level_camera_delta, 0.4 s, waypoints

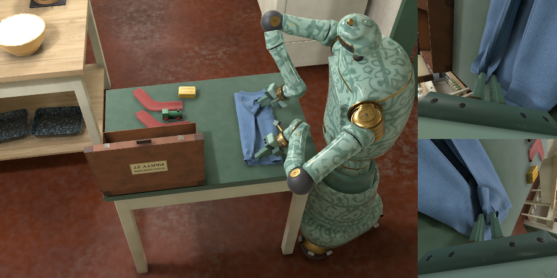R 210 1501 1462, -63 72 29, -67 -69 27, 14. L 179 1515 1164, -70 71 -6, 71 70 7, 11. Base. Camera 1542, -1 77 64, 100 2 0

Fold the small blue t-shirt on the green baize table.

R502500500 L505499500500501498504 B500500500
